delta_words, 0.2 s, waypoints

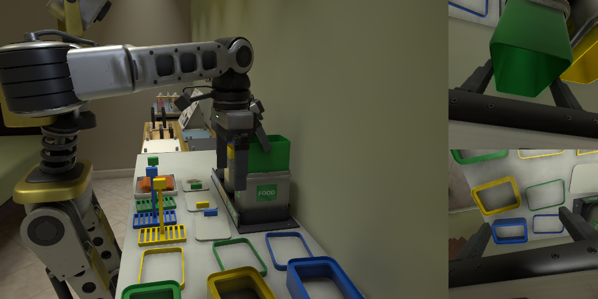R 11 205 567, 0 100 0, -26 0 96, 110. L 104 225 874, 46 88 9, -21 0 98, 86. Base. Camera 457, 0 27 96, 100 0 0

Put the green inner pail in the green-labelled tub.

R right 0 L left 1 down 36 close 10
